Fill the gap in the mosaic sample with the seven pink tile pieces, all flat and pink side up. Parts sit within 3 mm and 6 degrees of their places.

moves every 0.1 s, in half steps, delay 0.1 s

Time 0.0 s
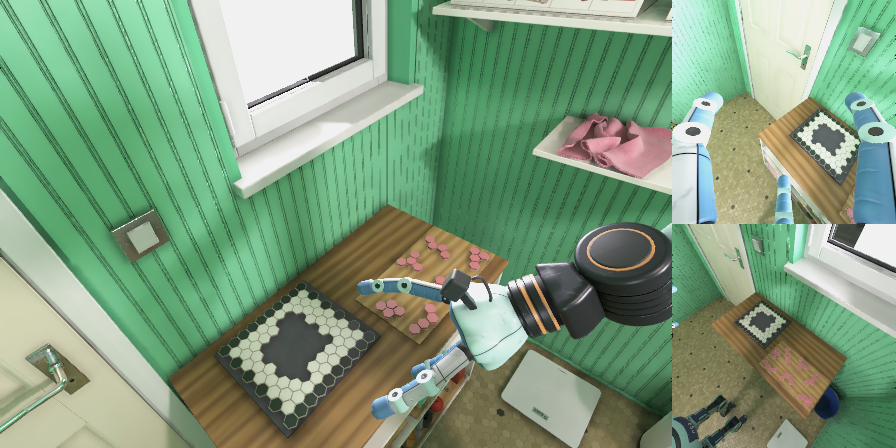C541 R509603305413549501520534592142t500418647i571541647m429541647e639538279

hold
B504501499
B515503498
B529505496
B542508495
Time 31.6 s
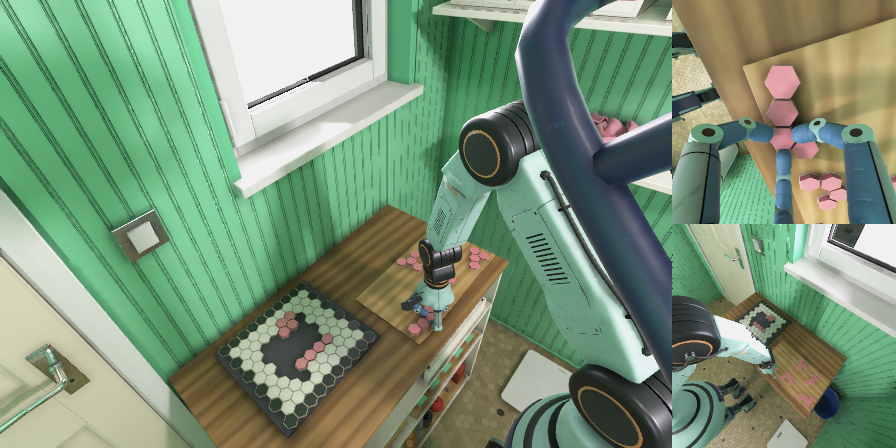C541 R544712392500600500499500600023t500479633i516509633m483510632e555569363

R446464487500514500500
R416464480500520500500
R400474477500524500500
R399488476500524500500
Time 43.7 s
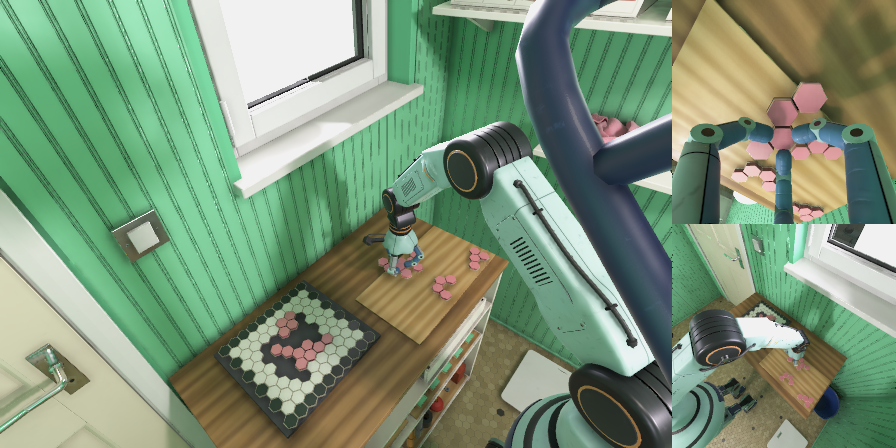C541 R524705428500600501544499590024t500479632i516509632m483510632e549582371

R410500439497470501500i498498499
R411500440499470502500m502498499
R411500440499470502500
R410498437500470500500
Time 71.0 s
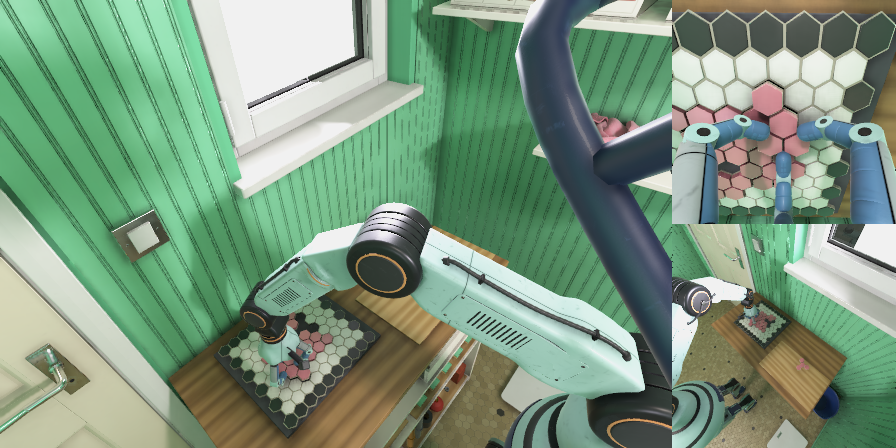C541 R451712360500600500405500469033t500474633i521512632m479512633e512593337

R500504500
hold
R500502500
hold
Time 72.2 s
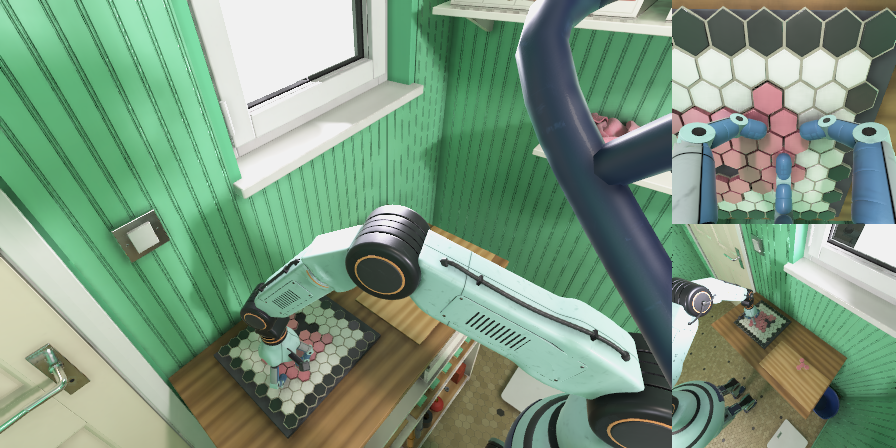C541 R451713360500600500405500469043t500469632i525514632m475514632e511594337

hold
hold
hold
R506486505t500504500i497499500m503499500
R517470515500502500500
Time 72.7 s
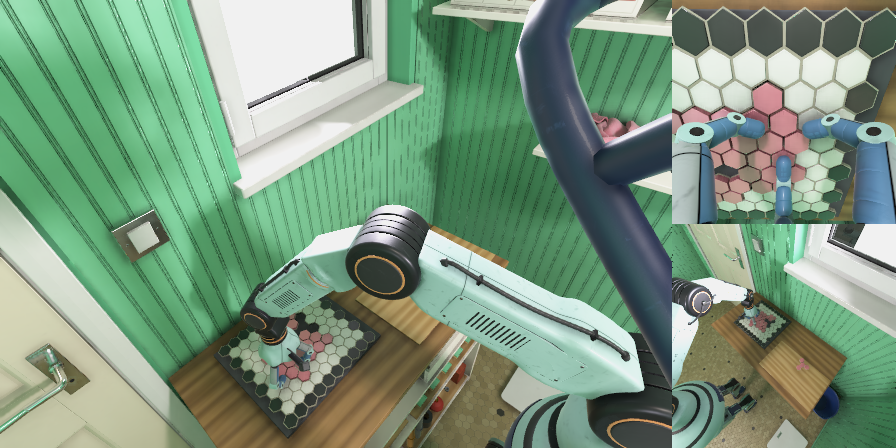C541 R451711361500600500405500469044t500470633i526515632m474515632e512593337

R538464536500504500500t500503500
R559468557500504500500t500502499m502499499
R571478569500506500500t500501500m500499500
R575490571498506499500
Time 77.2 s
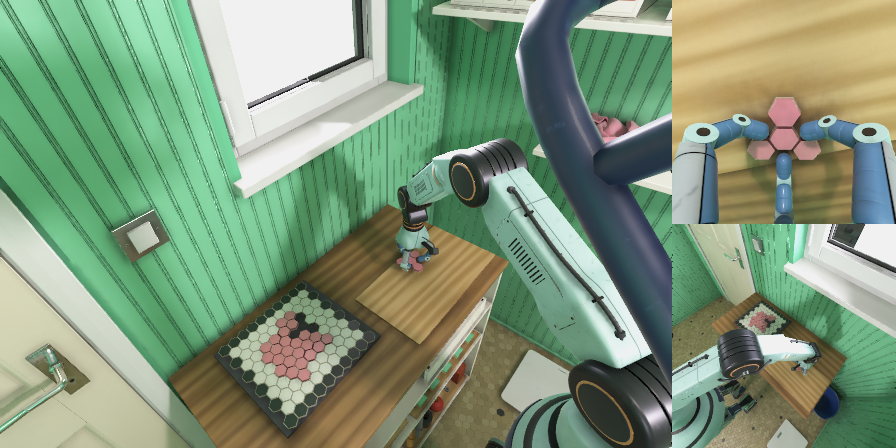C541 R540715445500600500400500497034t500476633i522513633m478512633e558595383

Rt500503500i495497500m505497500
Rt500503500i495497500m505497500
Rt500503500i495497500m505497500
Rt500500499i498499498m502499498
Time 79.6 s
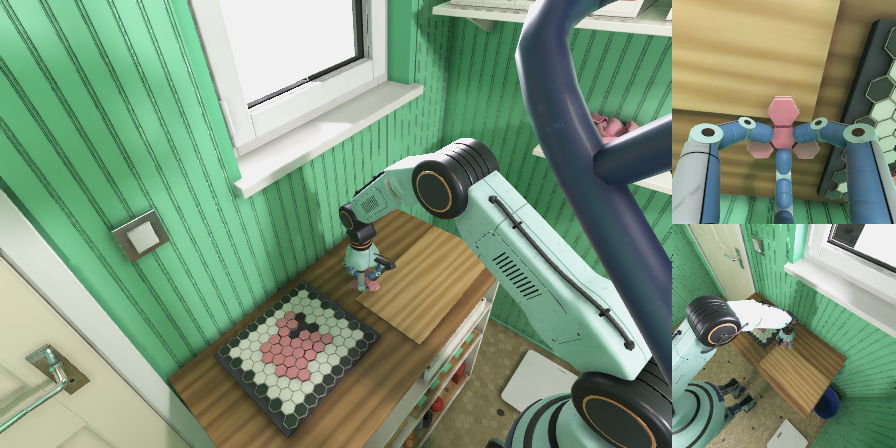C541 R497705417500600500410500457023t500479632i517509632m484509632e537586365

R416500444500476500500
R414500443500476500500
R415500446499476502500
R415500446499476502500
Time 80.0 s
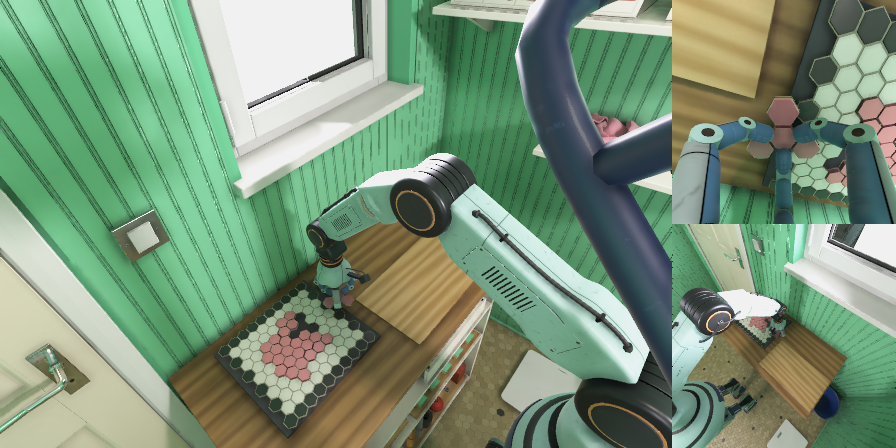C541 R478705404500600500419501441023t500479632i517509632m484509632e528589359

R414502443500476500500
R418506445500476500500
R433514455499480502500
R455520469499488502500i496498498m504497498
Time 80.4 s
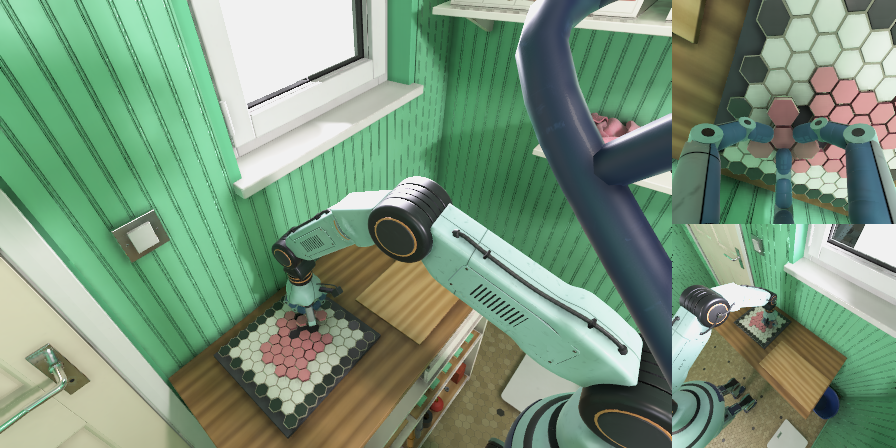C541 R461706392501600500431501428023t500479632i517509632m484509632e519595353

R475520483499494502500
R489514495
R496508498500498500500
hold
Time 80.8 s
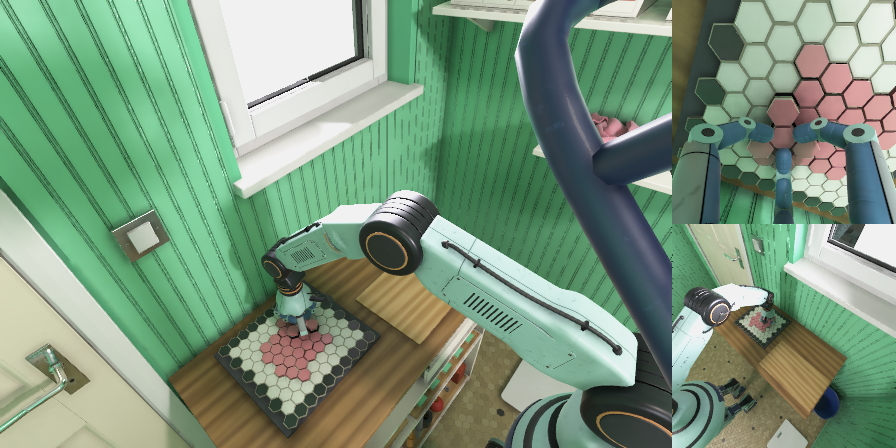C541 R457710390501600500433500426023t500479632i517509632m484509633e517599352

Rt500501499i498498499m502498498
R500500500
hold
Rt500502499i498499499
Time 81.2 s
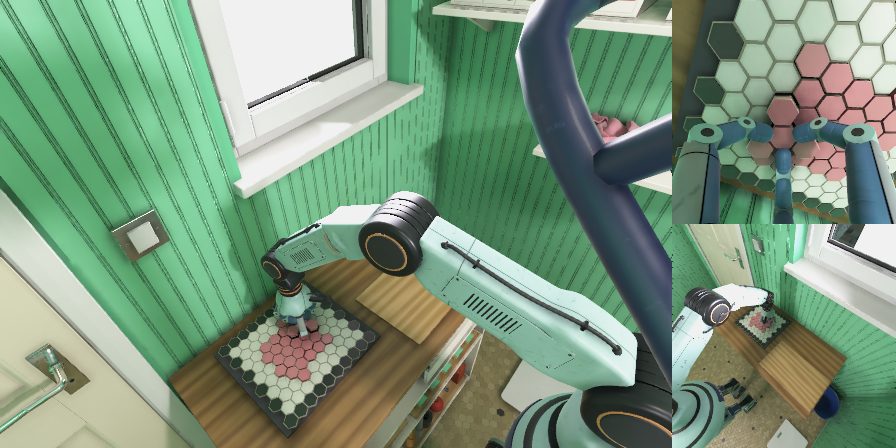C541 R457710390501600500433500426024t500478632i517509632m484508632e517599352

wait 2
R500502500
R501502498500502500500
R503504499
R503506499
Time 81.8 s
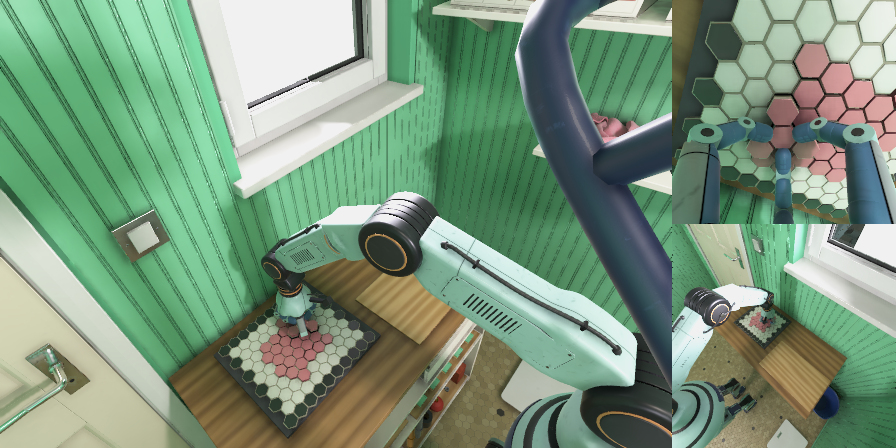C541 R457710390500600500433500426024t500478632i517509632m483508632e517599352

R500508500
R500508500
R500508500
R500506500
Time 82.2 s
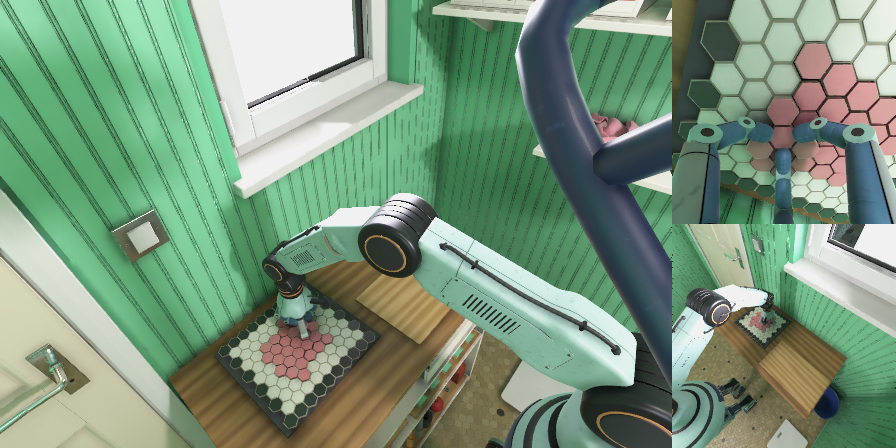C541 R457712390501600500433500426024t500478632i517509632m483508632e517600352

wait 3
Rt500501499i499499499m501499499
Rt500500501i499500500m501500500
Rt500498500i502501500m498501500
Rt500495500i504502500m496502500
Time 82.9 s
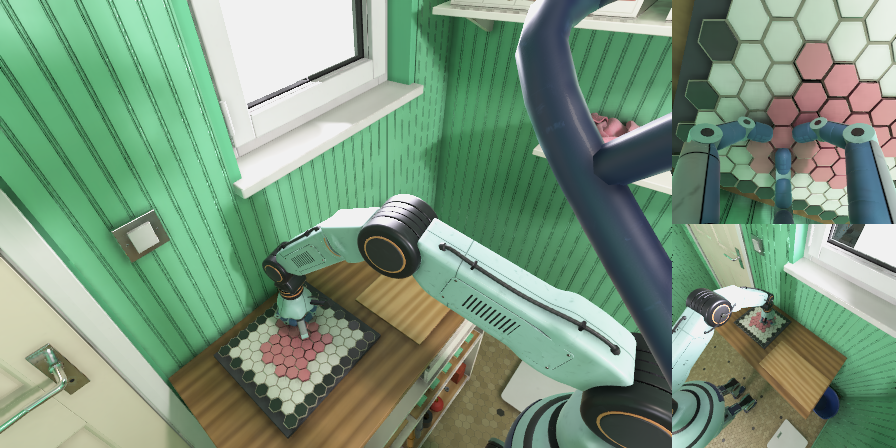C541 R457712390500600500433500426024t500478633i517509632m483509632e516600352

Rt500495500i507504500m493504500
Ri505504500m494504500
hold
hold
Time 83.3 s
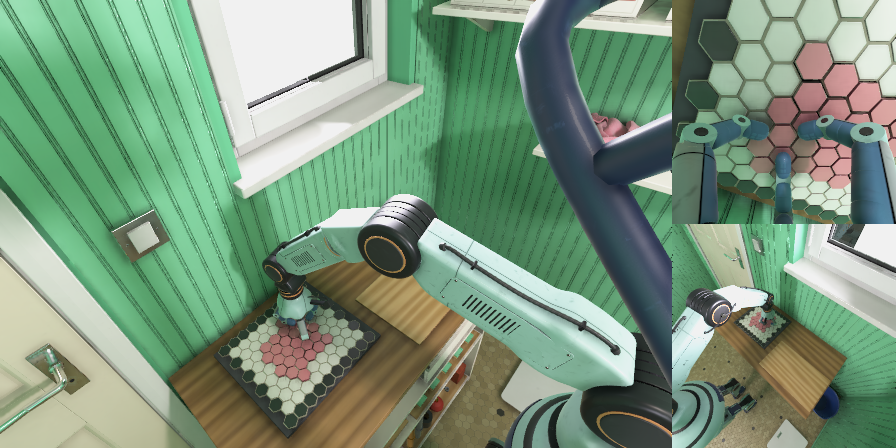C541 R457712390500600500433500426037t500473633i523513632m477513632e516600352

hold
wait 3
R500488500t500494503i510506508m491506508
R501474498t500487511i516509513m485510513
R501458498503500504500t500470513i523513512m477514512
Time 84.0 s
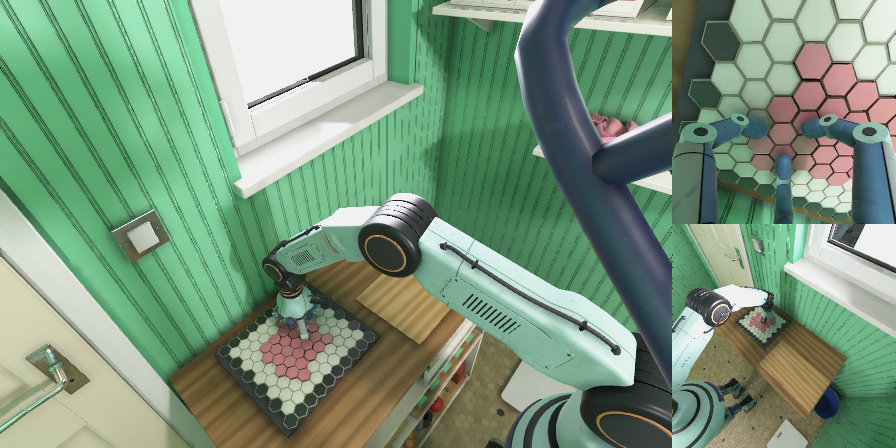C541 R457710390500600500433500426054t500467637i531518640m469518640e517598352

R503442499505500507500i520512507m479512507
R505418498508500511500
R507402495508500515500
R510394494511500519500
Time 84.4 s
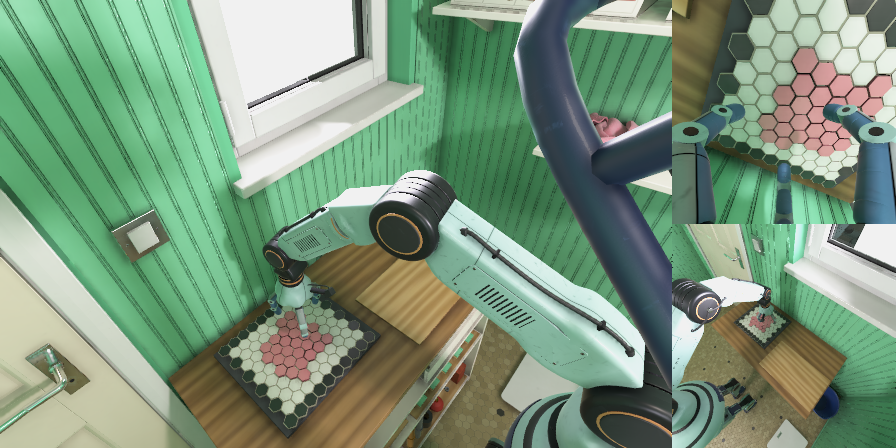C541 R458693389492600506433499426101t500442647i551529647m449529647e524583347

R510392494515500520500t500498500
R511396492516500523500
R512396493517500526500t500499500
R515394492517500528500
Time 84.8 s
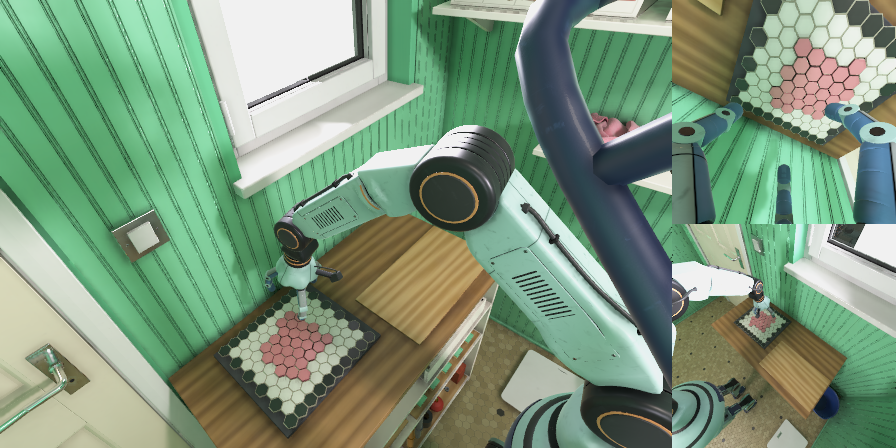C541 R460670388474595517433495426103t500440647i551530647m448530647e537563339

R516396490519500529500
R514402489519500529500
R513406491519500529500
R512424493517500524500
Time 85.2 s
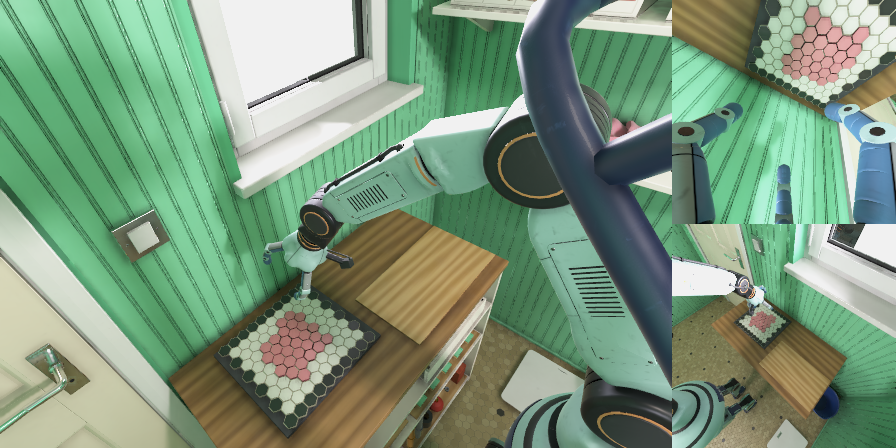C541 R463647386453583531435491425103t500440647i551530647m448530647e554549328

R510444494513500519500
R504462495509500513500
R503480499505500507500
R500492500
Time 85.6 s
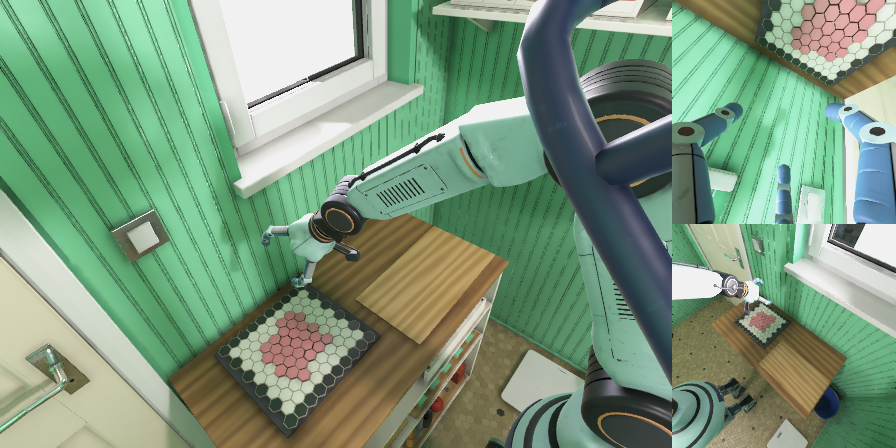C541 R464638385445575537436490424103t500440647i551530647m448530647e561545324

hold
hold
hold
hold
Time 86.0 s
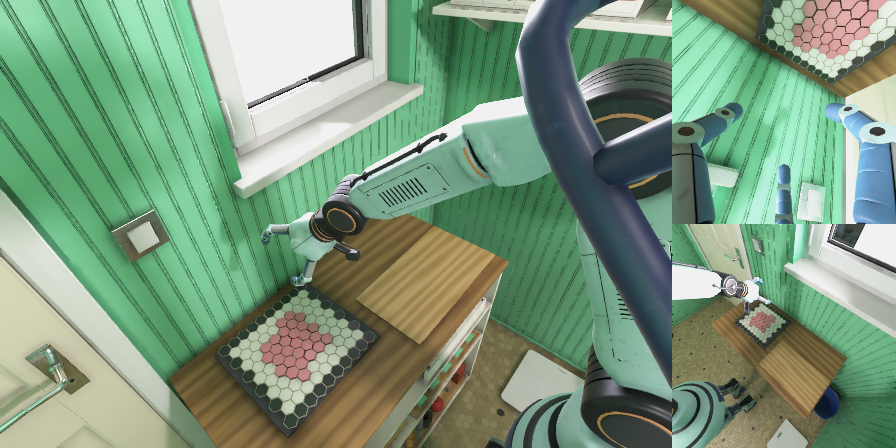C541 R464637385445575537436490424103t500440647i551530647m448530647e561545324

hold
hold
hold
hold
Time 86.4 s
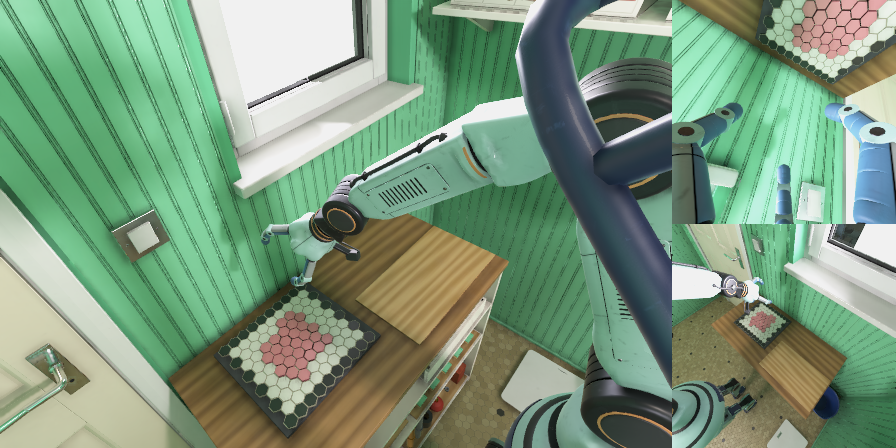C541 R464638385445575537436490424103t500440647i551530647m448530647e561545324

done
